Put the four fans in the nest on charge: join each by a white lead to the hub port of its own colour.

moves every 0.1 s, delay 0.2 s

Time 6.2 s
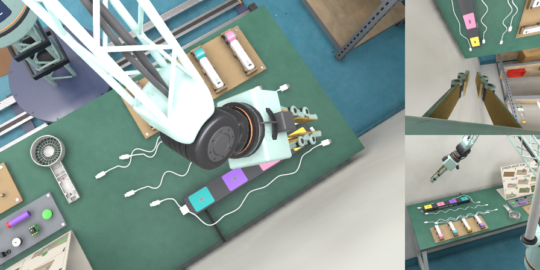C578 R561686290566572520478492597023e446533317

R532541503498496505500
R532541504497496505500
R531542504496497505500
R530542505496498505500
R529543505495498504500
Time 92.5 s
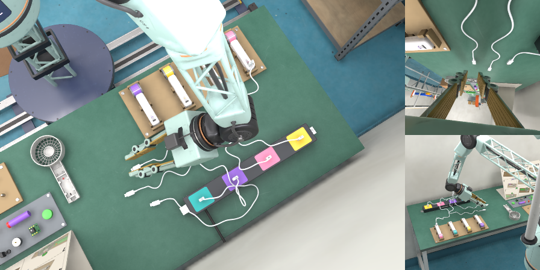C578 R457741277424558473533499406034e479586324

R503509503497492506500
R501507502498496503500
R500505501
hold
hold
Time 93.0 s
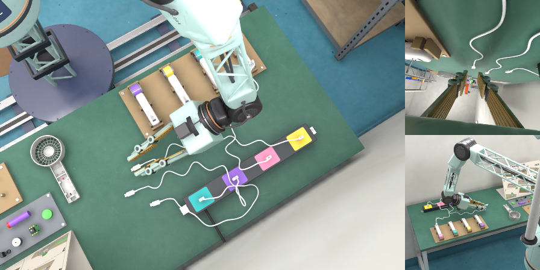C578 R458746278421546459546500411034e485597330

hold
hold
hold
R501506501500499500487
R501511501
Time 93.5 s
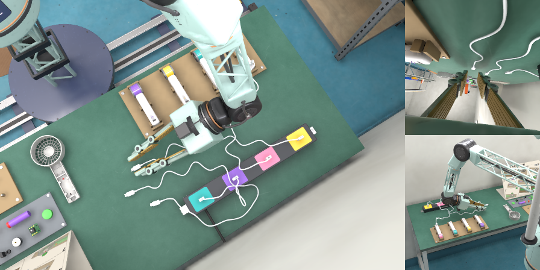C578 R459746278422547459546500411034e485597330

R501511501
R500508500
hold
R500502500
hold
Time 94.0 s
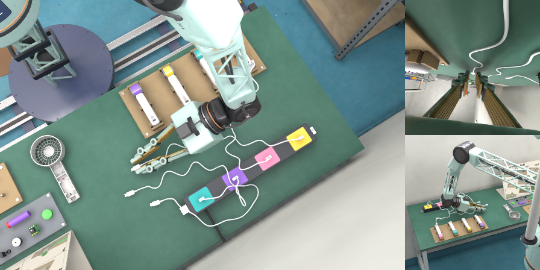C578 R459750278422546458547500412021e486601331

R500502499501500499490
R500502499501500499490
R500502500500500500490
R499502501500500500483
hold
hold
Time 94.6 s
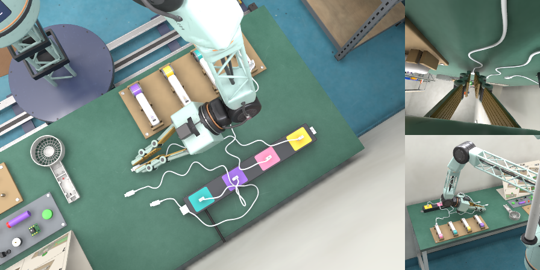C578 R459750278422546458547500412012e486601331

R500500500
R500495500501501499500
R499489499501503496500
R499484498501507491500
R499481497502510487500
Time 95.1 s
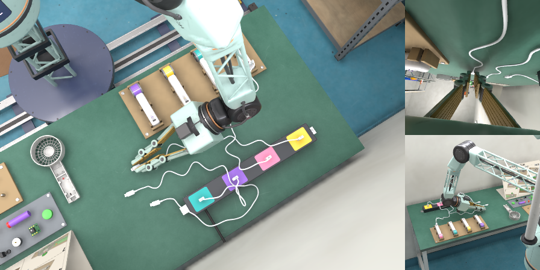C578 R459748278422548460546499411011e485597330

R499479497503512485500
R497478497503513485500
R498476497502513485500
R498475497501513485500
R498475497501513485500
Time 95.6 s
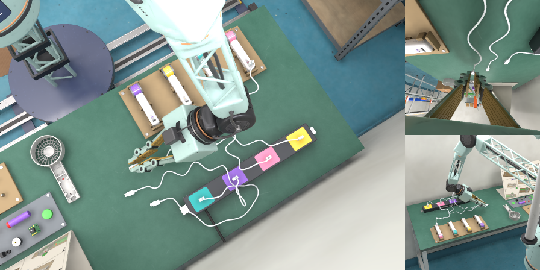C578 R458737276432569476526492404011e473572321

R500476498501513485500
R501476500501513485500
R504477502500512485500
R507479503500512485500
R511482505500512485500
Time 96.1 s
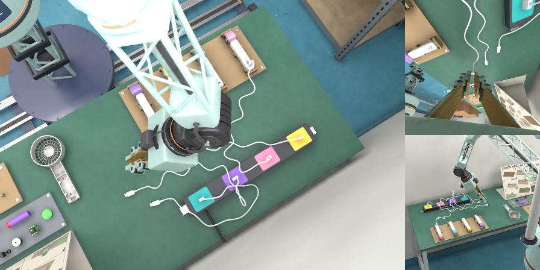C578 R458724276450586489500487401011e456546316

R514486507500512485500
R518490510500512485500
R519494511500512485500
R520497512500512485500
R521498512500513485500
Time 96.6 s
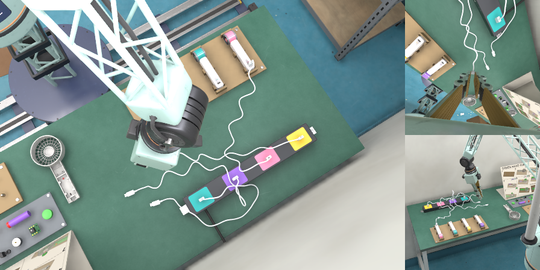C578 R467717280473596495474488404011e445531318

R521499514500513485500
R522500516499512485500
R523500518499512486500
R523500519499512486500
R522501520498512487500
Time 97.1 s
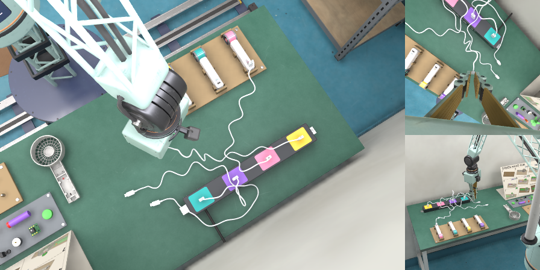C578 R479716288498600495450495413011e441524321

R520501523498511488500
R518501527498510489500
R514501529497510491500
R510501532497510492500
R507501535496509494500
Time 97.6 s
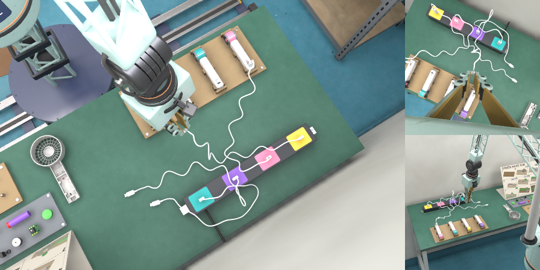C578 R488717301518598488433504426011e444521330

R502503536496508495500
R498506535496508495500
R496511532496507496500
R495518528495506498500
R496523521494507499500
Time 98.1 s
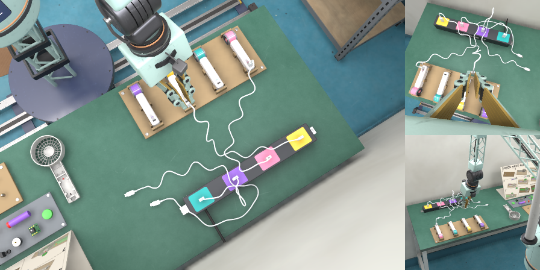C578 R489719320525594476422505438011e454523346

R498526513492507498500
R499524508492506498500
R500519504493505499500
R500514502495503500500
R500511501
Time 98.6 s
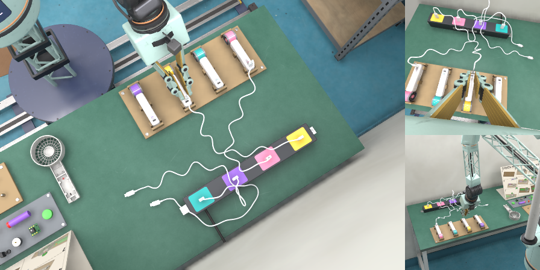C578 R488732327525589462415501447011e470538358

R500508500
R500505500
hold
R500501500
hold
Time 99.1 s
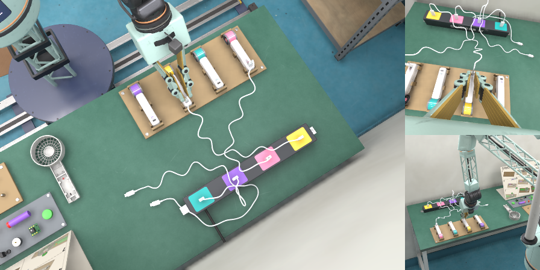C578 R488735327524588460415500447011e474543359

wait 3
R499502502
R498504503
R499504502
R500503500
R501502499
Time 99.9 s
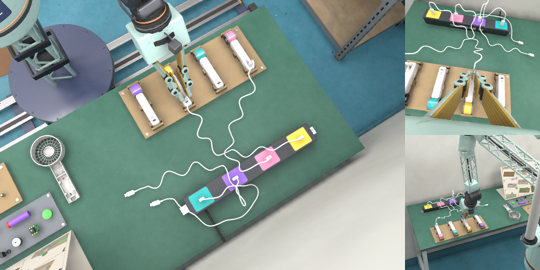C578 R487737328524588460415500447011e475544360

R501502498
hold
R501503499
R501505499
R501508500
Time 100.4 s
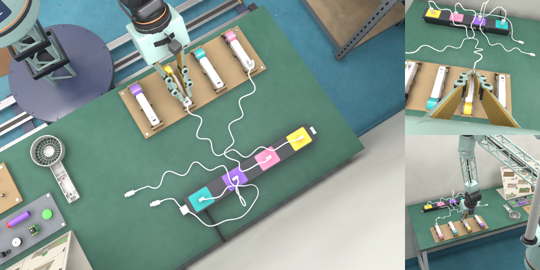C578 R488737327524588460415500447011e475545359

R500512500
R500515500
R500514500
hold
R499503501
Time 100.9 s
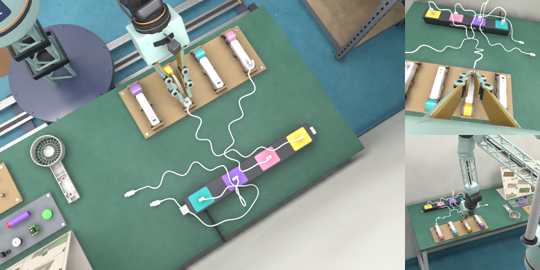C578 R488739327525587458415500448012e477548360

R499499501
R500496500
R500496500
R500498500
hold
